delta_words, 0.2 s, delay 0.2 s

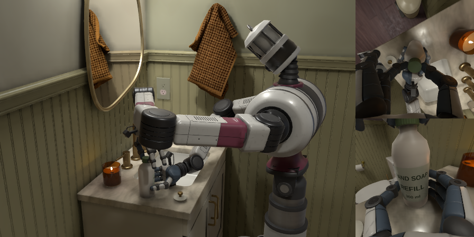R -117 662 1267, -77 7 -63, -64 0 77, 55, tips 0 -38 145, 23 34 146, 0 35 146, -23 35 146. L -121 547 1262, 1 100 -1, -66 1 75, 23, tips 0 21 144, 23 -79 144, 0 -19 146, -23 -81 144. Camera 851, 0 30 95, 100 0 0

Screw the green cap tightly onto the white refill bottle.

R right 0 tipaway 0 close 15t500517496i500491498m500491499r500491499 L up 1 cw 3 close 15t500470485i500500500m500546471r500500500
